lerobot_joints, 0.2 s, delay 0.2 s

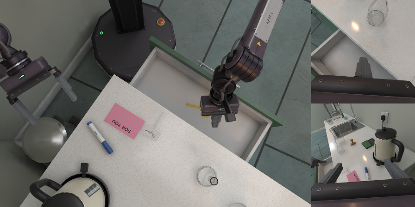R joints 23 53 12 133 -81 -23 -71, 513 -230 1204, 81 35 -48, 32 -94 -13, 110. L joints 63 50 -66 94 -63 -32 -70, 621 219 966, 53 -7 -85, -13 -99 0, 0. Torso joints 779. Camera 651 7 1913, -14 3 -99, 19 98 0
{"right_j1.pos": 23.3, "right_j2.pos": 52.6, "right_j3.pos": 12.5, "right_j4.pos": 133.5, "right_j5.pos": -81.4, "right_j6.pos": -22.7, "right_j7.pos": -70.5, "right_grip.pos": 100, "left_j1.pos": 63.3, "left_j2.pos": 49.6, "left_j3.pos": -66.2, "left_j4.pos": 93.8, "left_j5.pos": -62.6, "left_j6.pos": -31.7, "left_j7.pos": -69.8, "left_grip.pos": 0, "t1.pos": 778.7}

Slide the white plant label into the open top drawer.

{"right_j1.pos": 23.3, "right_j2.pos": 52.6, "right_j3.pos": 12.5, "right_j4.pos": 133.5, "right_j5.pos": -81.4, "right_j6.pos": -22.7, "right_j7.pos": -70.6, "right_grip.pos": 100, "left_j1.pos": 64.2, "left_j2.pos": 46.8, "left_j3.pos": -67.2, "left_j4.pos": 96.1, "left_j5.pos": -64.6, "left_j6.pos": -33.4, "left_j7.pos": -66.9, "left_grip.pos": 0, "t1.pos": 778.8}
